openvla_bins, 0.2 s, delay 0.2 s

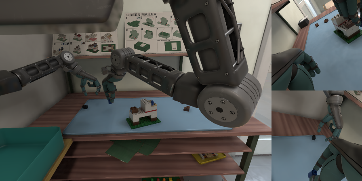R -120 40 642, 2 94 34, -64 -24 73, 4, tips 15 32 125, 16 58 126, 7 44 67, -10 41 59. L -257 14 789, 3 94 33, -93 14 -33, 43, tips 15 -18 124, 24 -76 125, 7 -76 125, -10 -40 66. Base. Camera 399, -3 -94 -34

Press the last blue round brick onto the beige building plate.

164 121 139 128 138 132 0 128 128 128 128 128 128 128 128 128 128 128 129 128 128 128 128 128 128 114 128 128 128 128 128 128 128 128 128 128 128 128 128 128 128
